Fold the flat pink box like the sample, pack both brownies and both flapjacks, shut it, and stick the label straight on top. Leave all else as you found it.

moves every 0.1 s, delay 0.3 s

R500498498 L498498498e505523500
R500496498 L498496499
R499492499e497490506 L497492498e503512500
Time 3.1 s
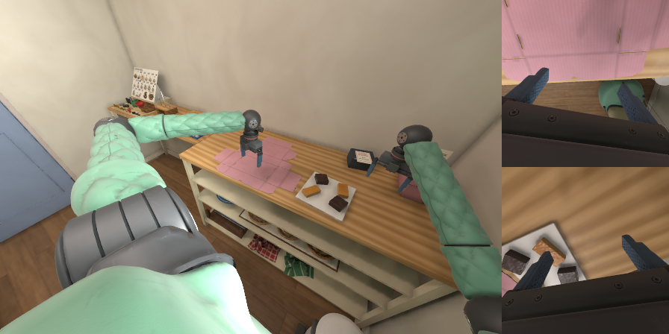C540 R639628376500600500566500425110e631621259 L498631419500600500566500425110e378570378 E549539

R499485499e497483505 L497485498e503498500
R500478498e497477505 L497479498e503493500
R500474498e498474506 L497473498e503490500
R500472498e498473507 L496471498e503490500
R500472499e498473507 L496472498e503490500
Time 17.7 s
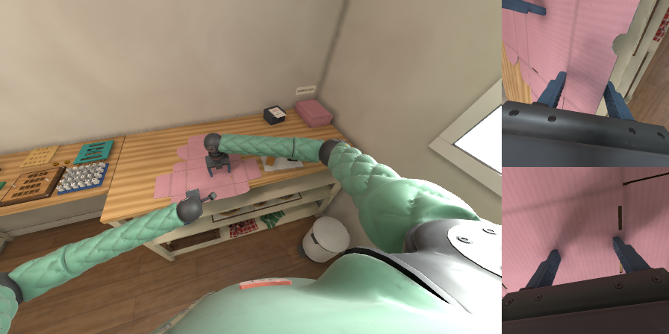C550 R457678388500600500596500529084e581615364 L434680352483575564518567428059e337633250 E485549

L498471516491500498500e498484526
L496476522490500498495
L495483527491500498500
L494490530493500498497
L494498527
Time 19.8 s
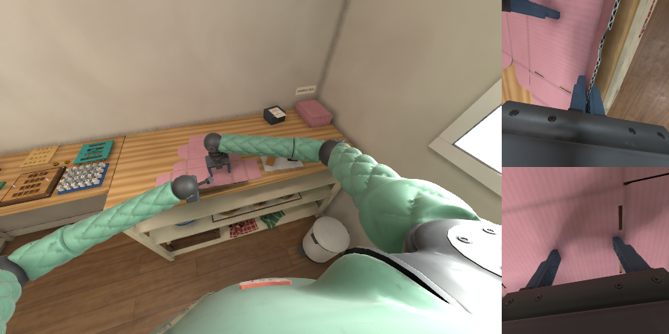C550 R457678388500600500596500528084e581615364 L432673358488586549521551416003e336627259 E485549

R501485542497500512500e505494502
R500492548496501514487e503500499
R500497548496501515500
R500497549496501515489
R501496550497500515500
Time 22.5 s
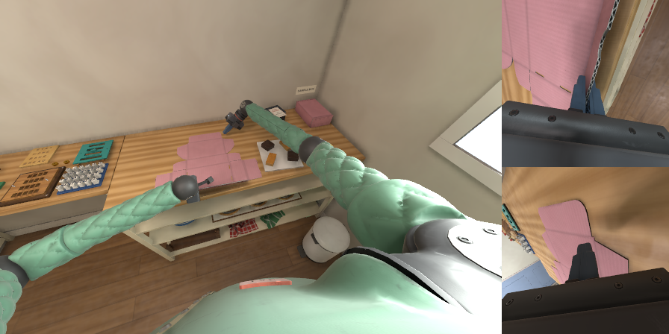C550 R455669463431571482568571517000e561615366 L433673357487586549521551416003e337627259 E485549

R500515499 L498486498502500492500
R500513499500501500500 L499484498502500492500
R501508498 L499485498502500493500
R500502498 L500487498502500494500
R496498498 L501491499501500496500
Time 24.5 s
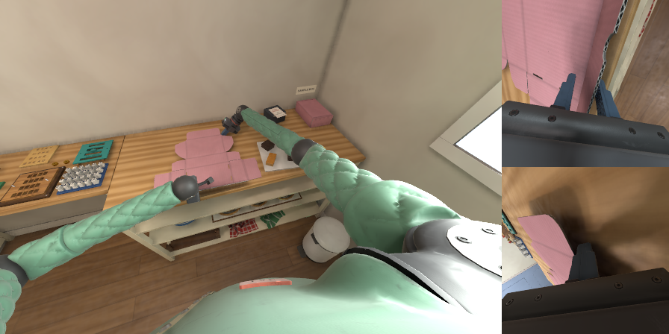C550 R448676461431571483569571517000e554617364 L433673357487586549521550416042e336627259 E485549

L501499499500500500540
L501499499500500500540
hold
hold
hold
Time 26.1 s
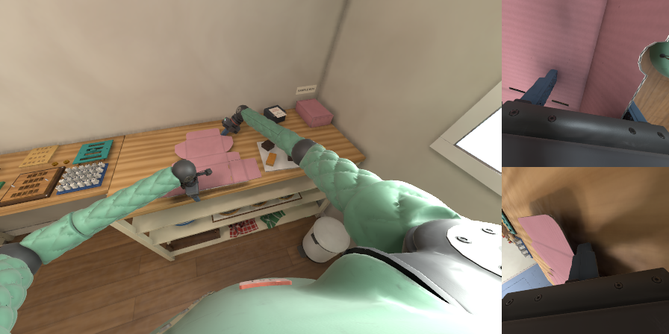C550 R448676461431571483569571517000e554617364 L432679360495598519524520405086e339626266 E485549

R502453489
R504447484
R505446479
R506450475
R507453470e525493500
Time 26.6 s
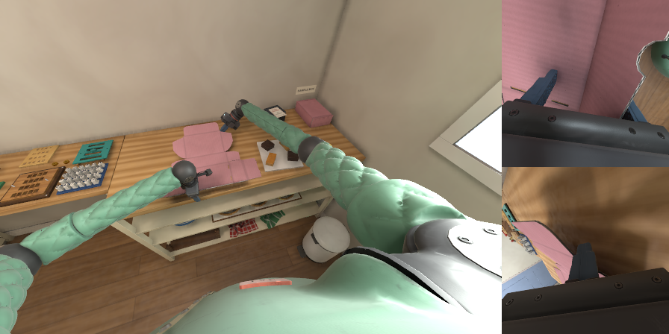C550 R449664459432571483569570517000e562614366 L431680360495598521524521405086e339626266 E485549

R508456465e527493499
R510459461e528496496
R511464458e527499494
R511469454e527500492
R511475451e527501491
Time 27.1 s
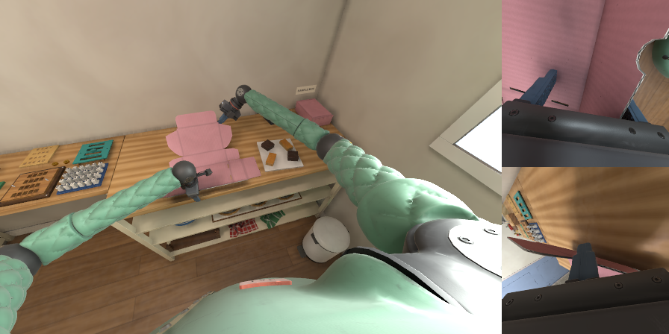C550 R451641447432571483569570517000e580611365 L431679360495598522525522406087e339626266 E485549

R512480449
R513486448
R513491448 L501504499499501500500
R513497447
R512503449
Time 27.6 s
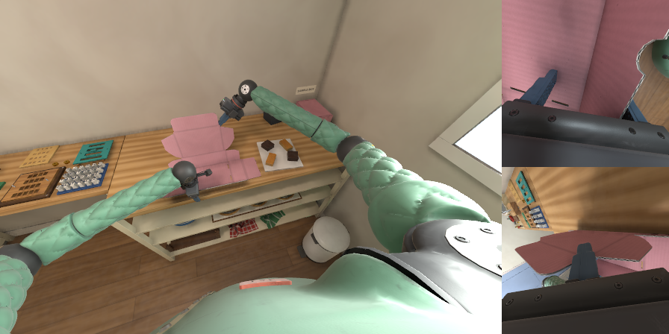C550 R457625423431571484569570517000e598611361 L431680360495598521524522405086e339626266 E485549

R511507454e521506486
R509508460
R507508469
R501501495
R495492523
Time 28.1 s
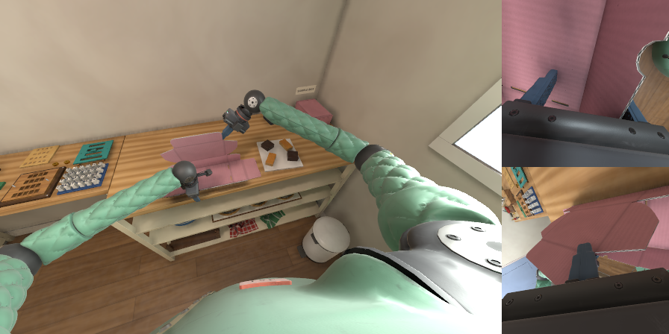C550 R464624397431571483569571517000e614614352 L431680361495598521524522405086e339626266 E485549

R490489540
R488491545
R487494548
R488498547
R489503547e467495516
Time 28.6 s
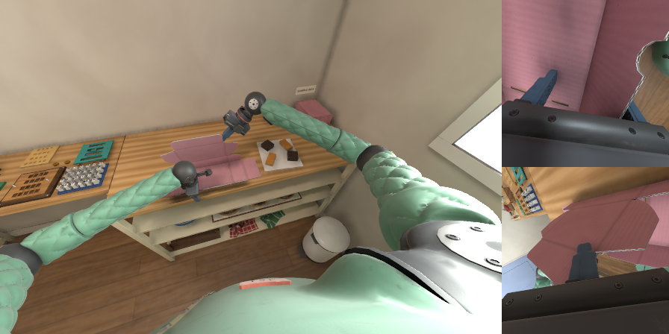C550 R464624397431571483569571517000e612614353 L431680361495598521524522405086e339626267 E485549

R489508547e467495515 L502502499500501500500
R490513546 L502496496507500502500
R494517544 L503489494516500504500
R507515539 L503482492520500505500
R521512535 L503480491519500504460
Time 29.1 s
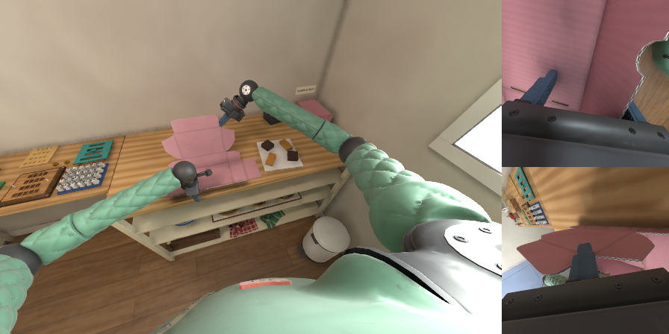C550 R458624420431570482568571517000e597611361 L431680361494598521524522405086e339626266 E485549

R529507528 L504487494512500503500
R530506520501500499500 L502495497
R532512507502500495500 L501499500501500500500
R534520494503500490500e518494497
R537525485504500487500
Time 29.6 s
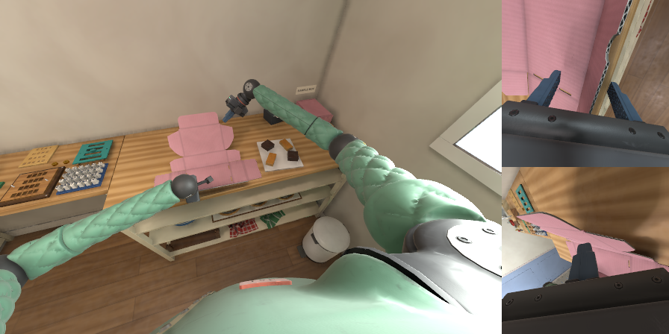C550 R463632442431571482569571517000e590610363 L433673357488587548521549416065e336627259 E485549

R538529482504500485500
R528538479503500486500
R514542478503500488500
R504540480502500491500
R500532485501500493500 L499499499500500500460
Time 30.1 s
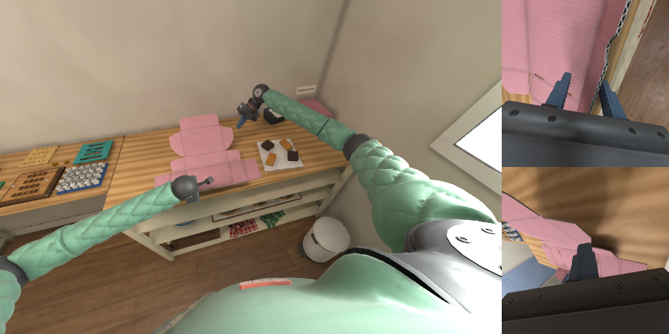C550 R481644440445583486580556520000e603608360 L433673357488587549521550416045e336627258 E485549

R499518490501500496500 L499499499500500500460
R499504495 L500499499500500500460
hold
R501498499
hold
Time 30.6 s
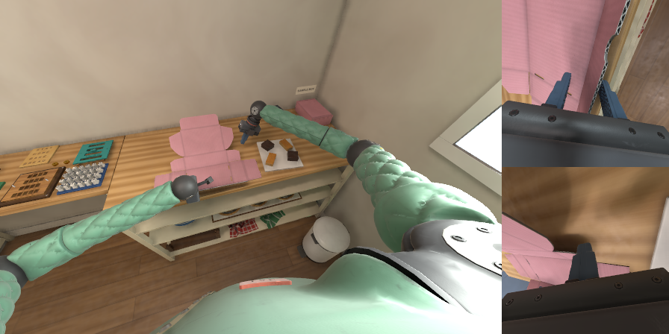C550 R485663432459590489588543522000e606612357 L432673357488587548521550416045e336627258 E485549

L500499499500500500466
hold
hold
hold
hold
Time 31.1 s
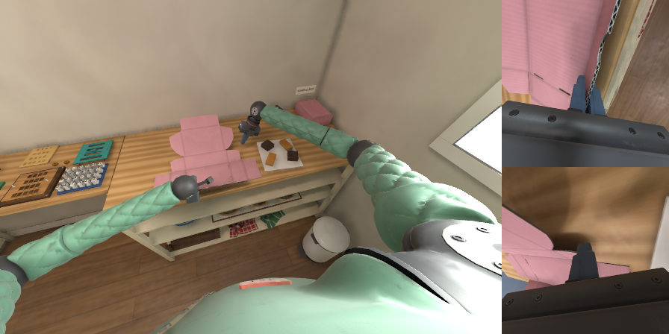C550 R485663432459591490588543522000e606612357 L432673357488587548521550416003e336627259 E485549

hold
R500499499
hold
R499499499e493498504 L499499498
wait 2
L500499499
hold
R500501499
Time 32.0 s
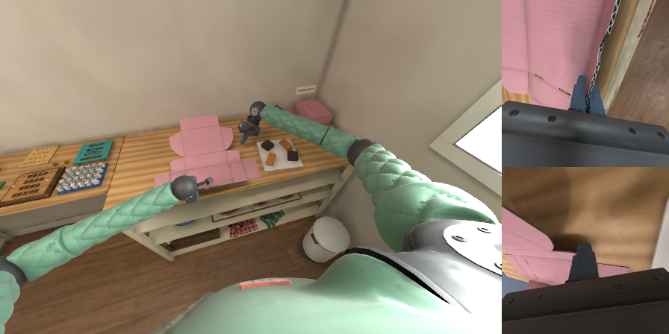C550 R484663432459590490588543522000e606611357 L432673357488587548521550416003e336627258 E485549

R494510497
R488519494 L500500500
R483520491
R482516489 L500499499
R490503484
R499490478
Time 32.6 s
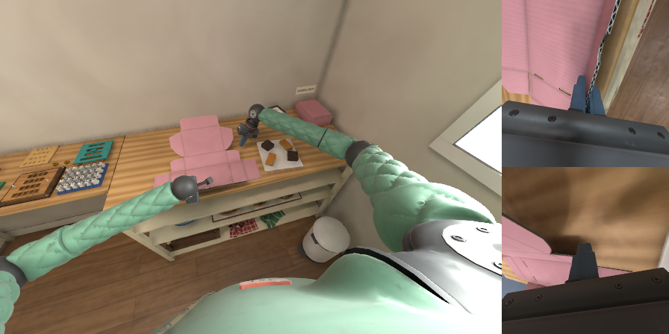C550 R482667431459590490588543522000e604613357 L432674357488587548521550416003e336627258 E485549

R502483476
R498483473
R491486474
R484488476
R479492480e486501506
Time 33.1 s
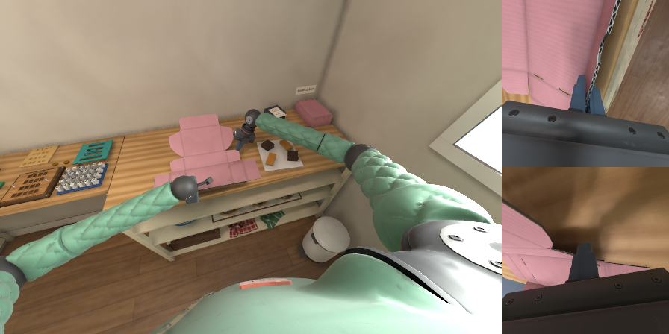C550 R478669423459591490588542522000e605615355 L432674357488587548521550416003e336627258 E485549

R475495483
R472499488
R472504492
R473509498
R475512502
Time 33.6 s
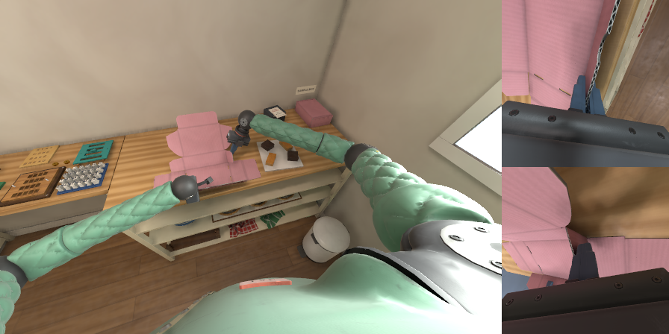C550 R469663411459591490588542522000e603615356 L432674357487587548522550416003e336627258 E485549

R479512503
R487508502
R502495496
R516482487
R527477477e527492496
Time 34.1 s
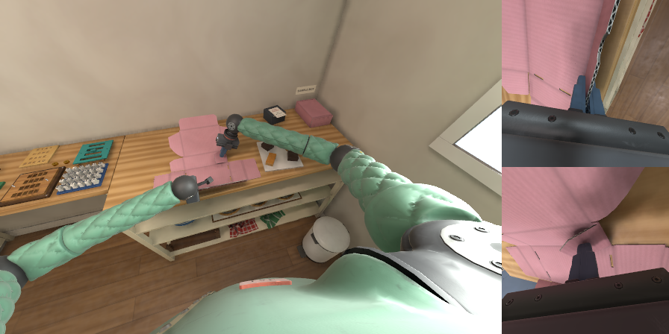C550 R456668410459591490588542522000e591619358 L432674357487587548522550416003e336627258 E485549

R532479470
R533481466
R534483463
R533486461
R531489458
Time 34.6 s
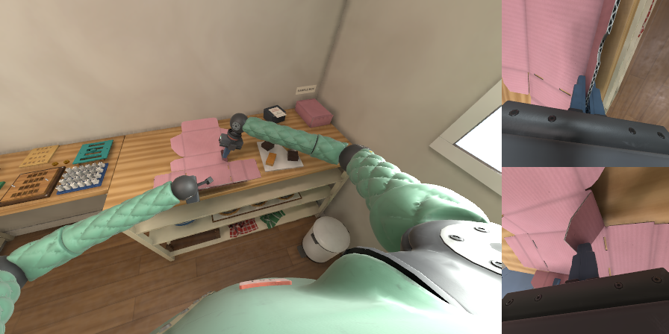C550 R464661402459591490588542522000e602616356 L432673357488587548521550416003e336627258 E485549

R527493456e531495484
R524498454e528496483
R521502451e525499482
R517506452
R513516461
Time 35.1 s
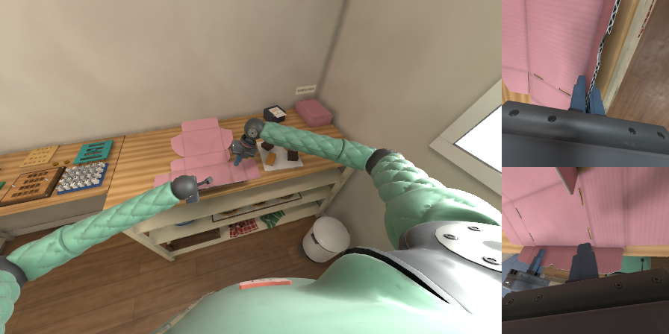C550 R480655382459591490588542522000e622614347 L432673357488587548521550416003e336627259 E485549

R508525473
R504531488
R501529499
R502513510
R502496519
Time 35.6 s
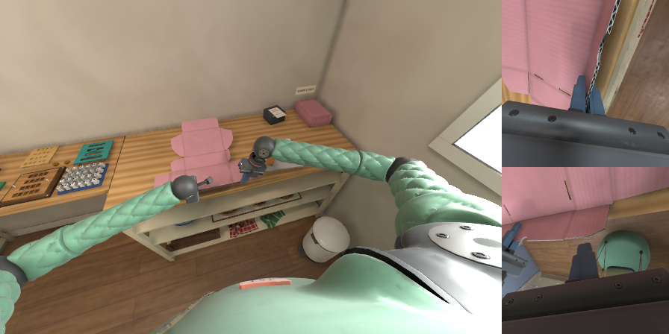C550 R488662361459590490588543522000e634615338 L432674358488587548521550416003e335627259 E485549

R499487524
R494487524
R486489522
R479490520e475501519
R473493512
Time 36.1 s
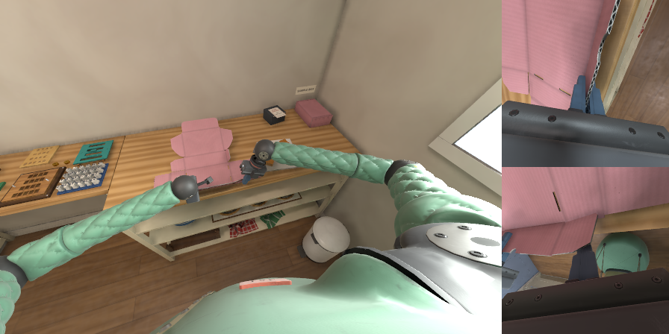C550 R489667367459590490588543522000e633617337 L432674358488587548522550416003e336627259 E485549

R471495506
R469498498
R470501492
R474504485
R479505479
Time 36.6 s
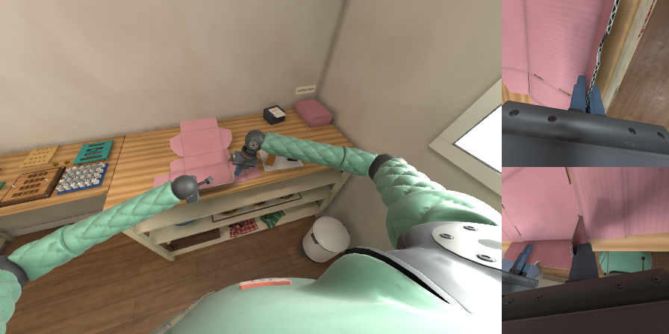C550 R478664376459591489588543522000e621618345 L432674358487587548522550416003e336627259 E485549

R486504478
R492502483
R499495495
R505488506
R508480509
